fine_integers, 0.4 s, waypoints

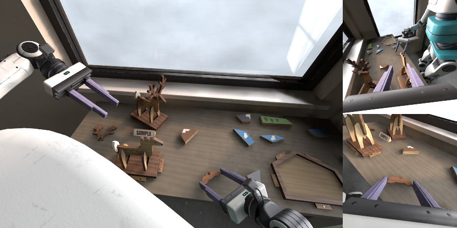R 394 31 24, 32 68 -67, 91 -42 0, 93. L 299 409 266, 20 -82 -53, -97 -24 1, 48. Base. Head 35 46. Camera 136 46 590, 57 40 -72, 57 -82 0
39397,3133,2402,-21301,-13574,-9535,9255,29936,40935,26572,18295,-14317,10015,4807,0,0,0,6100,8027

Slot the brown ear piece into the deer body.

38956,4112,8486,-21057,-11374,-6805,8082,27015,36690,21574,16313,-16561,8453,0,-6,-5,0,6098,8027
